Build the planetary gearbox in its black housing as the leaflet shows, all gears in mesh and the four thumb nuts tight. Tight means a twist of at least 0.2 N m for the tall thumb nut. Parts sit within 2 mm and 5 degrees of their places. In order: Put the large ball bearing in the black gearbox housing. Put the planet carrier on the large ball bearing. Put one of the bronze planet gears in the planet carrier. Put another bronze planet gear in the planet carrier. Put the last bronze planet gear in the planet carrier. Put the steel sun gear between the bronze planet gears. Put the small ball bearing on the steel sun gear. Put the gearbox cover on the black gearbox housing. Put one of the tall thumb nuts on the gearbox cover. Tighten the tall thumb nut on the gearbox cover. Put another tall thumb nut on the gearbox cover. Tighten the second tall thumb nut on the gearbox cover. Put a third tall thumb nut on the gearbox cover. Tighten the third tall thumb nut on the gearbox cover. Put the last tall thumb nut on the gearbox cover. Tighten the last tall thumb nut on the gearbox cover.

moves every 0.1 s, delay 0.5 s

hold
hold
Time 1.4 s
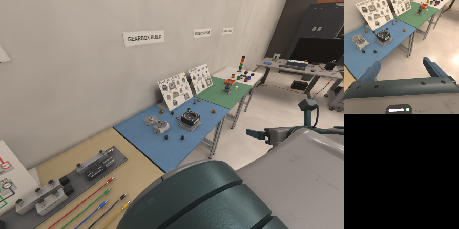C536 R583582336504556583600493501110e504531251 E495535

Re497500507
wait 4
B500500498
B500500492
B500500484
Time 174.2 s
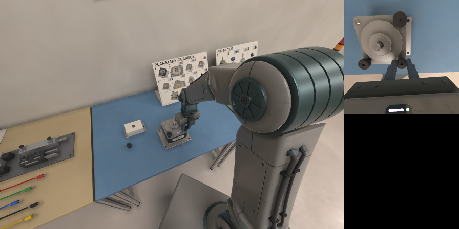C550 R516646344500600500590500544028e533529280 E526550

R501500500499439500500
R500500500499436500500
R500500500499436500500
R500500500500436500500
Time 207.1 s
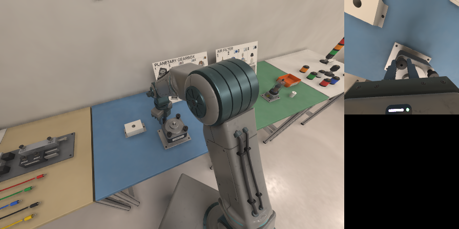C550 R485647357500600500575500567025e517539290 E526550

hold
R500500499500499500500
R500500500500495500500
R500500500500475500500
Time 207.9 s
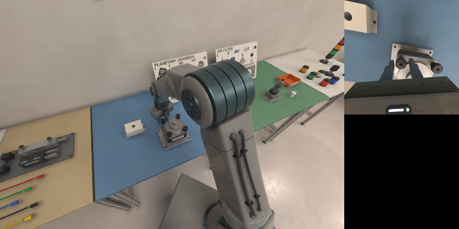C550 R486647356500600500579500562037e516539290 E526550

R500500500500436500500
R500500500500436500500
R500500500499436500500
R500500500499436500500
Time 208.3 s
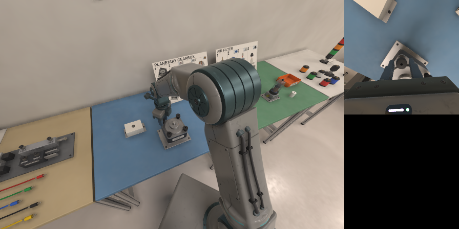C550 R486647356500600500535500594037e520538292 E526550

R500500500499436500500
R500500500500436500500
R501500500500436500500
R500500499500436500500
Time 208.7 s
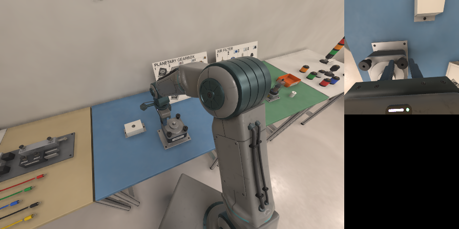C550 R485647356500600500449500586037e526539295 E526550

R500500500500436499500e519507512
R500500500500436499500
R501500500499436500500
R500500500499436500500
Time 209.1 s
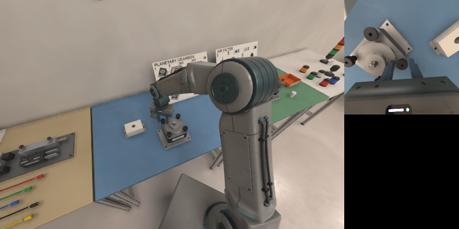C550 R485647356500600500401500514037e532540299 E526550

R500500500500436500500
R500500500500436500500
R500500499500436500500
R500500500500436499500
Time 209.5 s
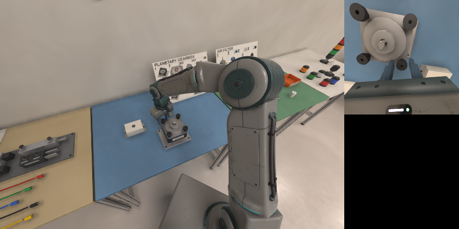C550 R486647356500600500427501431037e539542303 E526550

R500500500500436499500e518516515
R500500500500436500500
R500501500499436500500
R500500500500436500500
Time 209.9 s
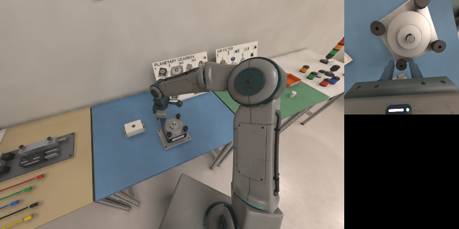C550 R486647356500600500508500400037e546546308 E526550

R499500500500436500500
R500500500500436500500
R500500500500436499500e514522514
R500500500500436499500
